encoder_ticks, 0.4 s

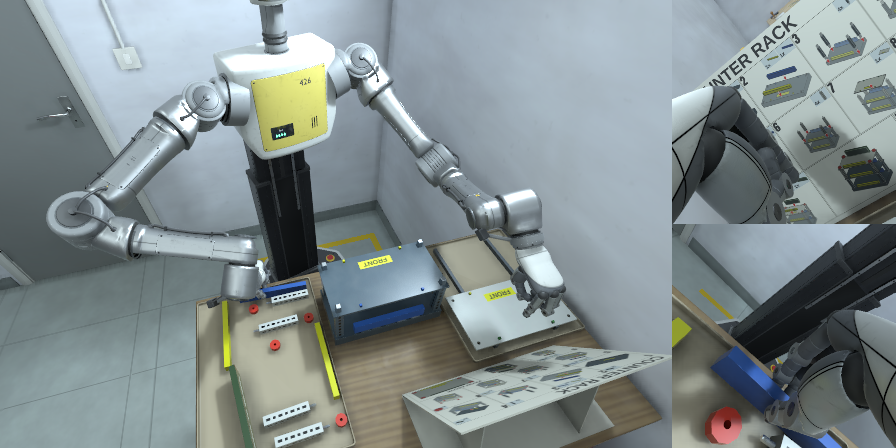R joints 44 69 -67 121 107 -78 -116, 393 -271 35, 5 20 -98, -97 26 1, 8, tips 17 39 135, 26 64 137, 7 63 137, -11 43 71. L joints 49 23 -21 75 27 -63 16, 852 203 180, 21 -5 -98, -95 23 -21, 0, tips 22 -48 87, 19 -52 135, 7 -47 81, -11 -43 72. Torso joints 825. Base. Camera 1001 -354 871, -62 34 -71, 50 87 -2
2549,2830,1290,3426,3267,1165,727,8,17,39,135,26,64,137,7,63,137,-11,43,71,2601,2309,1807,2900,2350,1328,2226,0,22,-48,87,19,-52,135,7,-47,81,-11,-43,72,825,0,0,2048

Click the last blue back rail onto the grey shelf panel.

2571,2873,1361,3431,3406,1127,642,0,24,74,120,23,49,131,6,48,130,-11,43,71,2550,2304,1806,2830,2297,1463,2222,0,22,-48,87,19,-53,135,7,-47,80,-11,-43,72,825,0,0,2048
